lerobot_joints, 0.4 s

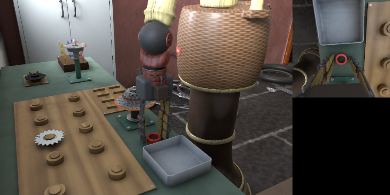R joints -50 47 36 73 0 24 -56, 415 466 18, 0 0 -100, 96 28 0, 54. Torso joints 393. Camera 554 1088 421, -17 -90 -41, -98 18 0
{"j1.pos": -50.4, "j2.pos": 46.5, "j3.pos": 36.2, "j4.pos": 72.9, "j5.pos": -0.2, "j6.pos": 24.1, "j7.pos": -55.7, "grip.pos": 41, "t1.pos": 393.2}

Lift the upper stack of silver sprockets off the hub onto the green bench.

{"j1.pos": -50.4, "j2.pos": 40.0, "j3.pos": 35.7, "j4.pos": 77.0, "j5.pos": -0.2, "j6.pos": 27.0, "j7.pos": -55.7, "grip.pos": 41, "t1.pos": 393.3}
